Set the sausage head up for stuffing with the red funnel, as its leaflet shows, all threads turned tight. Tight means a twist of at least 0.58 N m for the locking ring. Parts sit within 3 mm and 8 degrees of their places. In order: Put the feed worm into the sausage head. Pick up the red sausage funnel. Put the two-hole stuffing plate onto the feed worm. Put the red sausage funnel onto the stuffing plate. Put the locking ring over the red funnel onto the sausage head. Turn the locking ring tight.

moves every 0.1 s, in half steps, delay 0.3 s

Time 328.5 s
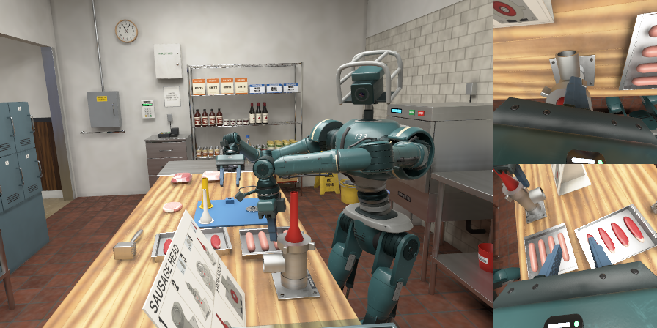C512 R483584556497571429400500504051e523577651 L520603480507599488526509596000e588539467

L542500530478506527500e533474480
L554500519489508530500e553484464
L559500507501510531500
L560502496512512529500
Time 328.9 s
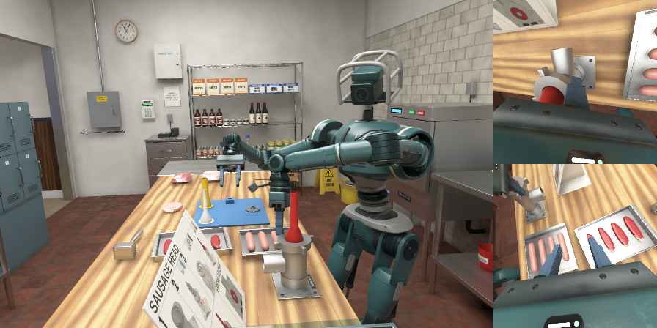C512 R483584556497571429400500504051e523577651 L526603488489594468525534591000e593533465

L553504485521512527500
L545504482527510524500
L544504477527508522500
L540504470528506520500
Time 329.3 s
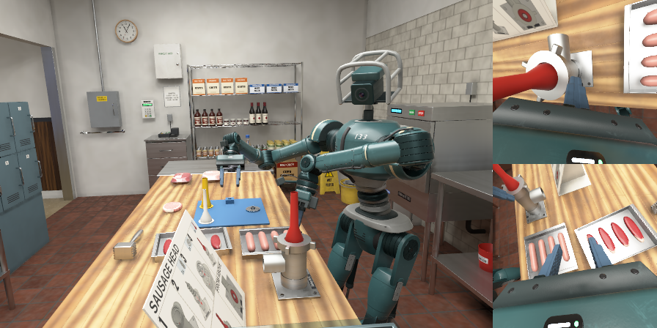C512 R483584556497571429400500504051e523577651 L537603489467591474524535591000e606533456

L537504463531506518500
L528504459529504515500
L517502459522502510500
L508502467515502505500
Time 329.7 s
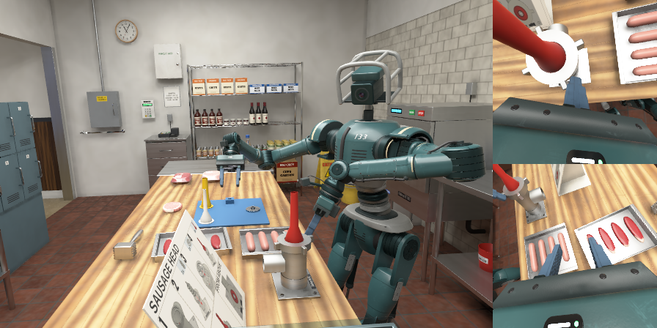C512 R483584556497571429400500504051e523577651 L547603482449586498526517595000e639543446

L500500473511500504500
L499500477508500503500
L499500477507500502500
L496502474506498500500
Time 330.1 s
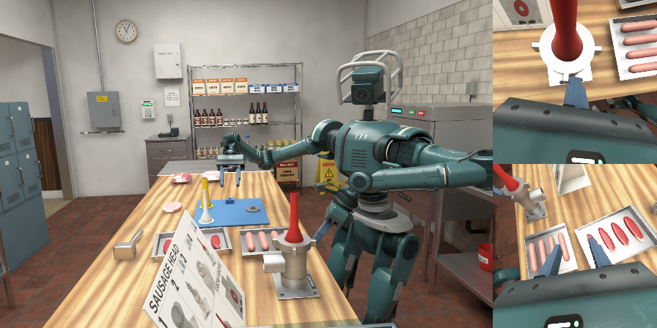C512 R483584556497571429400500504051e523577651 L549603475444582510526506596000e650546447

L493502471506498500500
L494502468504498499500
L494502468503496497500
L495502470
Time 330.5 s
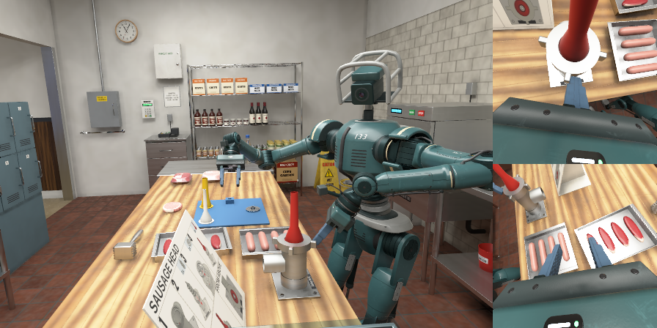C512 R483583557497571429400500504051e523577651 L548603473443581516527500596000e652547447

hold
hold
L497504481493494501500
L501502492489494502510
